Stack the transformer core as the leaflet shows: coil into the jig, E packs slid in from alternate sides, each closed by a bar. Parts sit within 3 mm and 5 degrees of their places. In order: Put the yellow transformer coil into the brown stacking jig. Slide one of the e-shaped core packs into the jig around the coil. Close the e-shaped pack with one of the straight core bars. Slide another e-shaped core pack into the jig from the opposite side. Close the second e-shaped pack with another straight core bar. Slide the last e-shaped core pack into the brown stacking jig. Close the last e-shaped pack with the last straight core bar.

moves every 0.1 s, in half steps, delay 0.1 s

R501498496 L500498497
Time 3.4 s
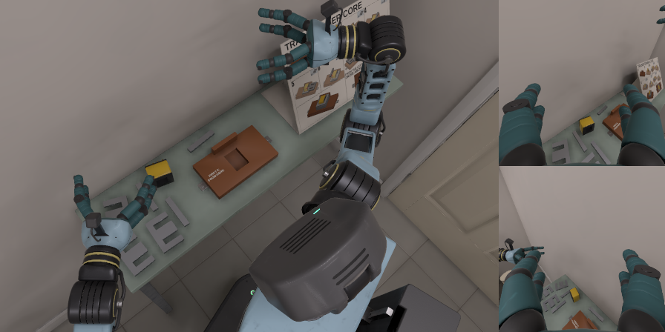C564 R519645382401515504505505600112t519434631i519566631m481566631r481434631e586711378 L450683325499516599600498501112t519566631i519434631m481434631r481566631e451726214

R501504496 L500504497
R501516496e500518500 L500516497e500518500
R501536498e500536500 L503536497e501536498
R501552498e498554499 L503554497e503552497
R501560498e497562495 L501562498e505556494
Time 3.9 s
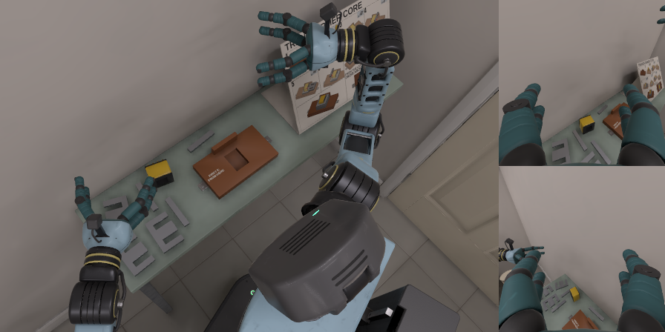C564 R519646381401515504505505600112t519434631i519566631m481566631r481434631e586714377 L449685325499516599600498501112t519566631i519434631m481434631r481566631e451729214

R500556497e498558496 L500556497e503554497
R501552496e498554499 L500552497e501552498
R501548496e502548501 L501548496e499550502
R501546496e503546503 L501546498e497550503
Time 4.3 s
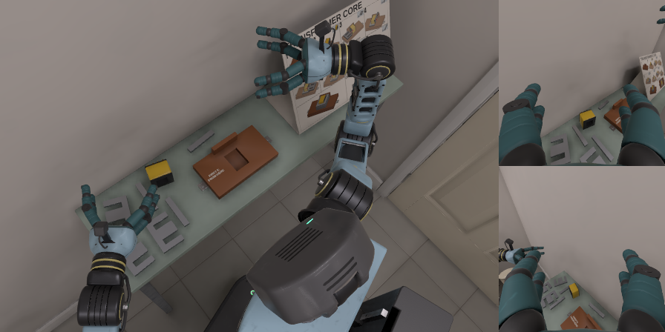C564 R519658382401515504505505600112t519434631i519566631m481566631r481434631e586724377 L450696325499516599600498501112t519566631i519434631m481434631r481566631e451738213

R500536497e505536507 L501536498e494546508
hold
hold
R503498497 L501498496
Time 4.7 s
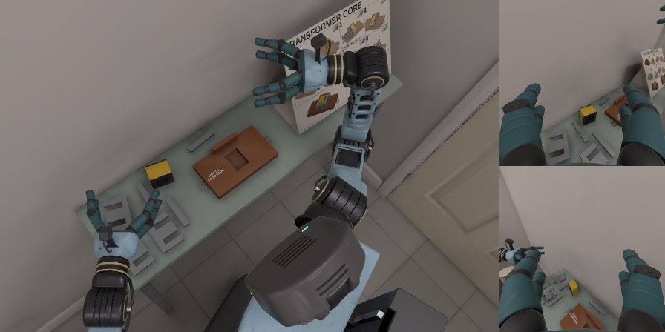C564 R519664382401515504505505600112t519434631i519566631m481566631r481434631e586731377 L450703325499516599600498501112t519566631i519434631m481434631r481566631e451746214

hold
hold
hold
B499500498
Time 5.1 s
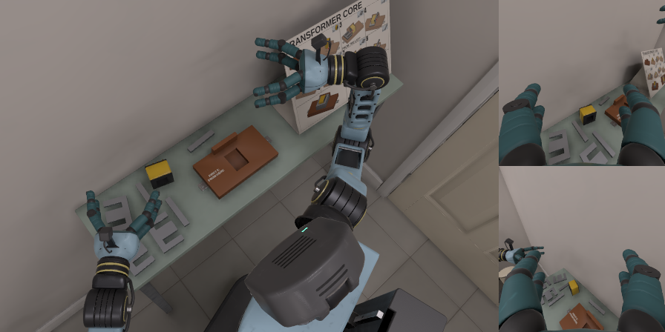C564 R519664382401515504505505600112t519434631i519566631m481566631r481434631e586731378 L450703324499516599600498501112t519566631i519434631m481434631r481566631e451746214

B496502489
B490505473
B484509455
B479512441
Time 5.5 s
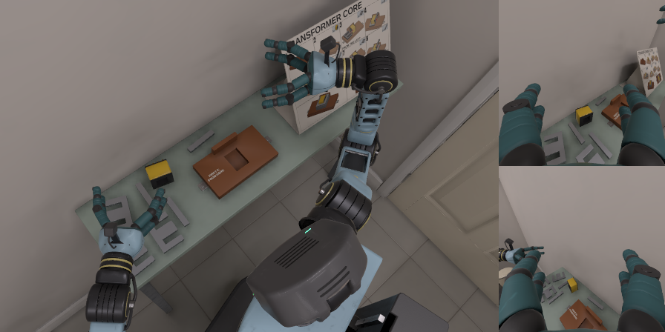C564 R526665381402515509510505599112t519434631i519566631m481566631r481434631e591731374 L454703327504516599600498496112t519566631i519434631m481434631r481566631e450746215

B477513434
B476513433
B478512439
B482510450
